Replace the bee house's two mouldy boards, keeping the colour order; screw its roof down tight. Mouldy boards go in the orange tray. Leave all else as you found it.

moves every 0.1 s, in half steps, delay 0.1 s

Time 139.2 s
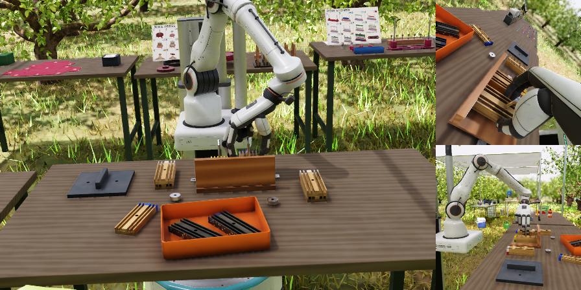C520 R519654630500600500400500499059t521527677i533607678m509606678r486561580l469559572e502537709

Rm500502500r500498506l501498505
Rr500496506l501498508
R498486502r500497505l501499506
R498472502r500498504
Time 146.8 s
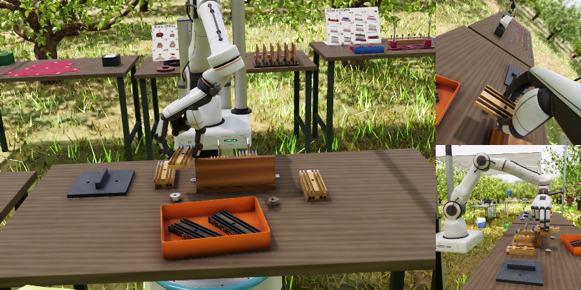C520 R472636602499600499401499512051t521529676i534601678m509601677r485560580l469559572e487539700

R565464577502492498500
R567470577502490498500
R566480575502490498500
R557492567504492499500
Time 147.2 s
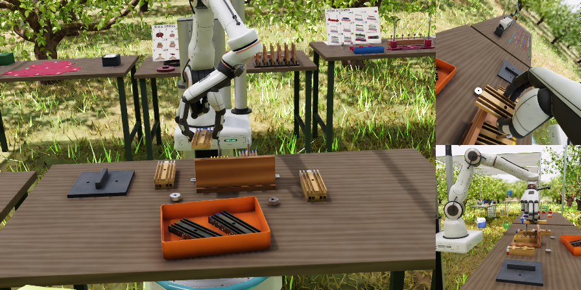C520 R486628618500600499400500505051t521529676i534601678m509601677r485560580l469559572e488532716

R540508548504494499500
R522520526
R508518512
R504510503
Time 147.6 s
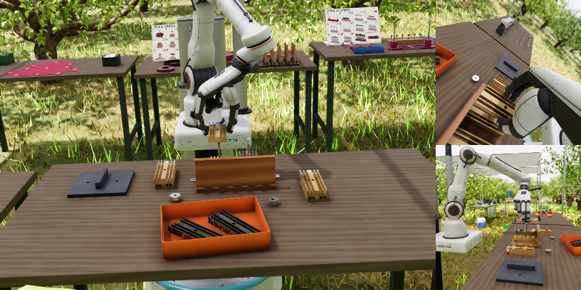C520 R495630629500600499400500500051t521529676i534601678m509601677r485560580l469559572e488530723

R500504502
R498500502500498500500
hold
Rt503523495r500501499
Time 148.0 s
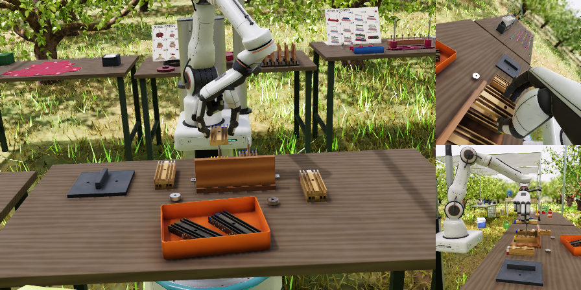C520 R496631630500600500400500499051t521529676i534601678m509601677r485560580l469559572e489530723

hold
R496502499
R496506499
R496510501
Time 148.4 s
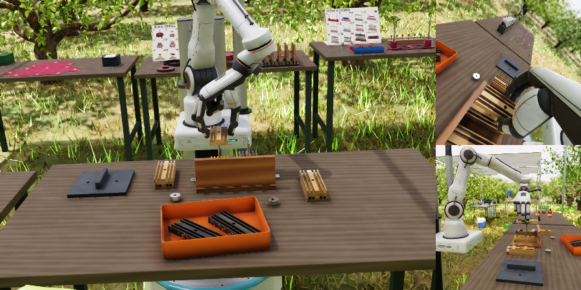C520 R496632630500600500400500499051t522530676i534601678m509601677r486561579l469559572e489530723

R498510502
R498508502
R500508502
R500508502
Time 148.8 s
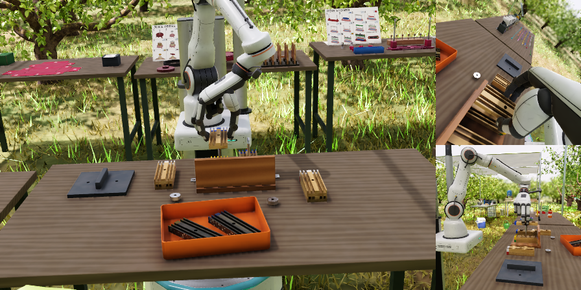C520 R495634629500600500400500499051t522530676i534601678m509601677r486561579l469559572e489530722

R498508500
R498508502
R498510502
R500510502
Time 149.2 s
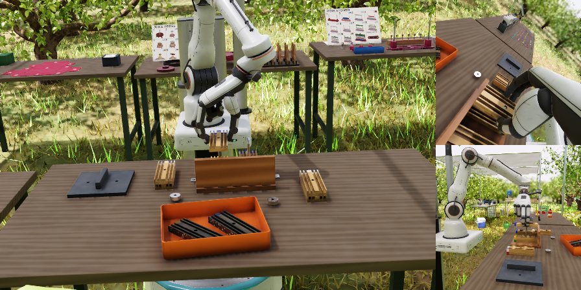C520 R495636629500600500400500499051t522530676i534601678m509601677r486561579l469559572e489530721

R499508504
R499508504
R499514504
R498498502t501522495m499489497
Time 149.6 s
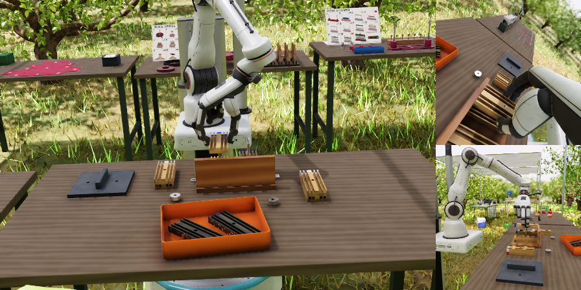C520 R495638629500600500400500499050t522530676i534601678m509601677r486561579l469559572e490531721

hold
R498498502
hold
hold
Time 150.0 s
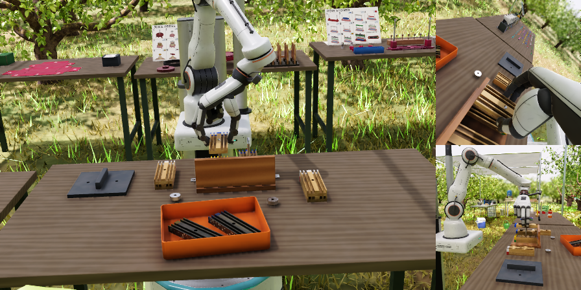C520 R495638629500600500400500499051t522530676i534602678m509601677r486561579l469559572e490531721

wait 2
R498498500
R498500498
R500500498
hold
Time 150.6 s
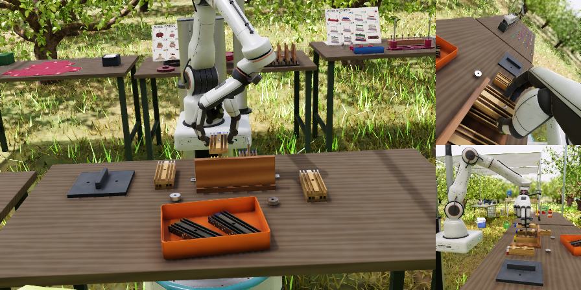C520 R495638629500600500400500499051t522530676i534601678m509601677r486561579l469559572e490531720

R501498504500500500500
hold
R497498506
hold
